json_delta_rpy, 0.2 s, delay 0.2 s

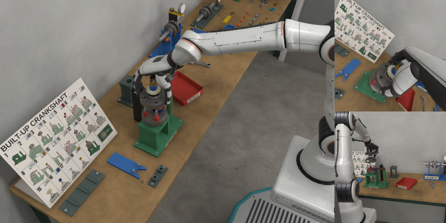R 710 116 269, 1 0 -100, 100 -2 1, 98, tips 22 7 177, 34 126 178, 8 126 178, -14 60 79, -31 60 72. Base. Camera 234 864 1111, 33 -60 -73, -87 -49 0

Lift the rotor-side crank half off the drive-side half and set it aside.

{"arm": {"position": {"x": -5.5, "y": 40.4, "z": -9.9}, "grip": 0.61}}
